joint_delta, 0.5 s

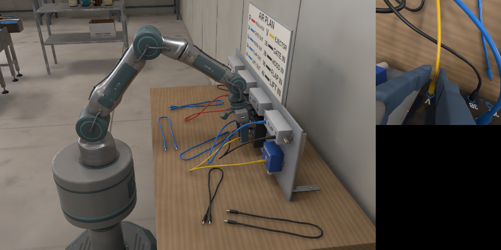R joints -3 31 93 -8 47 2, 652 12 881, 17 -9 -98, -11 99 -11, 17. Torso joints 50. Base. Camera 414 -1222 1663, 0 87 -50, 100 -1 -1

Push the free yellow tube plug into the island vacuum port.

R500500500500500500483 B500500500
